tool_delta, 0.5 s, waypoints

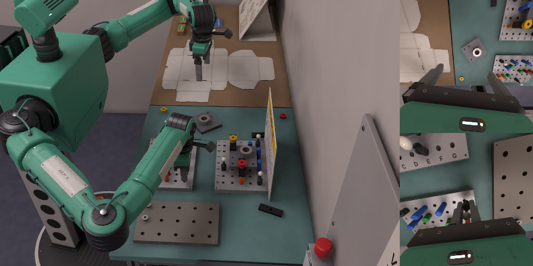R -78 968 895, 0 100 -1, -7 -1 -100, 16. L -11 798 1263, 0 100 0, -24 0 -97, 110. Camera 1886, -2 66 75, 100 3 0

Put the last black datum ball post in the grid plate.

R497494508501500500484 L500501500500500501500
